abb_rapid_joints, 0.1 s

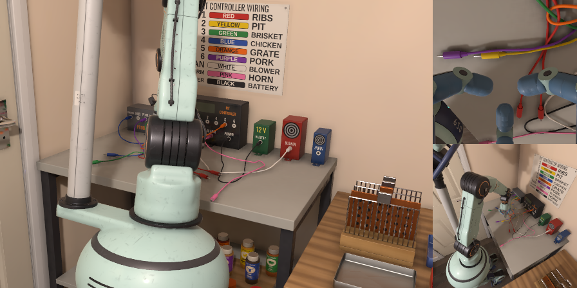R joints -34 14 111 -7 52 89, 334 226 95, -6 -5 -100, 64 -77 0, 27, tips 0 -21 132, 19 11 132, -18 10 132. Torso joints 237. Base. Camera -882 -491 529, 87 39 -30, 42 -90 4
MoveAbsJ [-33.8,13.7,111.3,-7.4,52.0,89.0], vmax, fine, tool0;
g_MoveTo 26.6;
Set_thumb [0.0,-21.1,132.2];
Set_index [18.9,11.2,132.5];
Set_middle [-18.1,10.4,132.2];
Set_torso [236.5];
Set_base [0.0,0.0,0.0];

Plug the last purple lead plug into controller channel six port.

MoveAbsJ [-34.5,12.2,115.4,-6.3,47.7,104.2], vmax, fine, tool0;
g_MoveTo 26.4;
Set_index [18.6,11.1,132.4];
Set_middle [-18.0,10.4,132.3];
Set_base [0.2,0.0,0.0];
